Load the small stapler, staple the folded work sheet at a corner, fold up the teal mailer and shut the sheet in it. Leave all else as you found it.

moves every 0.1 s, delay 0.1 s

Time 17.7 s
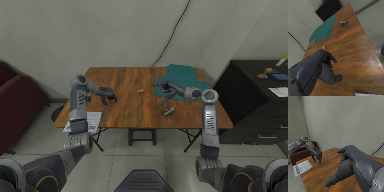C548 R523604347420560496465458583072t515488623i516605624m506544574r490540566l479539560e570629263 L447640359501600500407501464027t515483624i515424626m506457574r490460566l478461559e434618284 E500548

R506507511499499486500e531483517
R509511510498499486500e531482514
R513514508498500486500e530481511
R516516507497501486500e528481508
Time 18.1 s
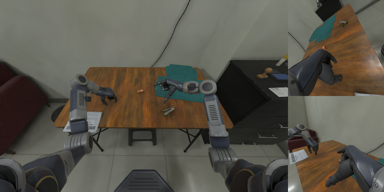C548 R527609353437577493454470584072t515488623i516605624m506544574r490540566l479539560e587620271 L447639359501600500407501464027t515483624i515424626m506457574r490460566l478461559e434618284 E500548

R519517506496502486500e526481506
R521518504496502487500e525481504
R522518503496502488500e523482502
R522516502497502489500e520484501
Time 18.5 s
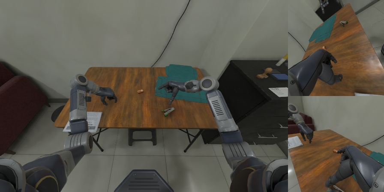C548 R536617355451587489452483586072t515488623i516605624m506544574r490540566l479539560e596614273 L447640359501600500407501464027t515483624i515424626m506457574r490460566l478461559e434618284 E500548

R522515501497502490500e517485500
R521514500497503491500e515486500
R518511499497503493500e512488499
R515509499498502494500e509490500
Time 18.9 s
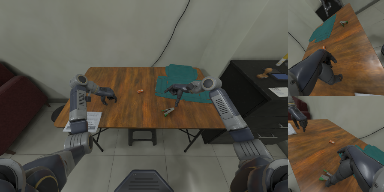C548 R546624355464592487454495589072t515488623i516605624m506544574r490540566l479539560e604607272 L447639359501600500407501464027t515483624i515424626m506457574r490460566l478461559e434618284 E500548

R512507499498501495500e507492501
R508504499499501497500e505495501
R503502498
R501500498500500499500
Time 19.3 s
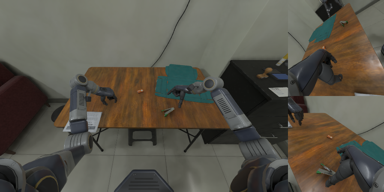C548 R551627355469594485456500590072t515488623i516605624m506544574r490540566l479539560e607604272 L447639359501600500407501464027t515483624i515424626m506457574r490460566l478461559e434618284 E500548

R500499499
hold
hold
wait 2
R499498498
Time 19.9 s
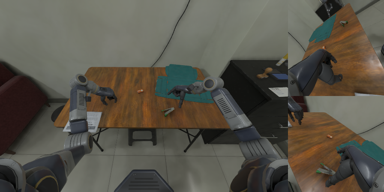C548 R551627355470594485456500590072t515488623i516605624m506544574r490540566l479539560e607603272 L447639359501600500407501464027t515483624i515424626m506457574r490460566l478461559e434618285 E500548

hold
hold
R500510499
R500521499
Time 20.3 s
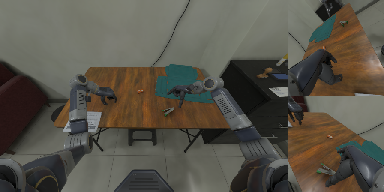C548 R551629355470594485456500590072t515488623i516605624m506544574r490540566l479539560e607604271 L447639359501600500407501464027t515483624i515424626m506457574r490460566l478461559e434618285 E500548

R500524499
R500521499
R500512498
R500503499
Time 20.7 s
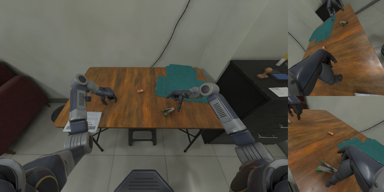C548 R551637355469594485455500590072t515488623i516605624m506544574r490540566l479539560e605608269 L447639359501600500407501464027t515483624i515424626m506457574r490460566l478461559e434618284 E500548

hold
R500499499
Rt500504501i500496501 L501499498
Rt500512501i500489501 L504494494502497497500
Rt500511501i500489501 L508488488504495493500
Rt500513500i500486500 L511483484505493489500
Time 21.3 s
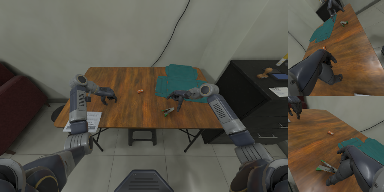C548 R551637355469594485456500590060t515496624i516597625m506544574r490540566l479539560e604608269 L448638357504600502408504461027t515483624i515424626m506457574r490460566l478461559e435620281 E500548

Rt500512500i500487500 L513480482506491488500
Rt500513500i500487500 L514480481506491487500
R500500499500499500500t500513500i500493500 L515480480507491487500
Rt500508500i500492500m500500499r500500499l500500499 L515480480507490487500
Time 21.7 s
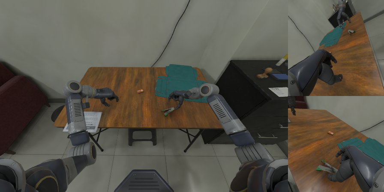C548 R551637355469594485455500590040t515509624i516583625m506544574r490540566l479539560e604608269 L454630351519597511415522452027t515483624i515424626m506457574r490460566l478461559e439625274 E500548

R500499500t500501500i500497500m501500500r500501500 L515480480506490487500
Rt500502500i500497500r500501500 L515480480506491487500
Rt500509499i500490499m500500499r500500499l500500499 L515480481507491487500
Rt500502500i500499500m499500500r500499500l500500501 L514481481507491487500
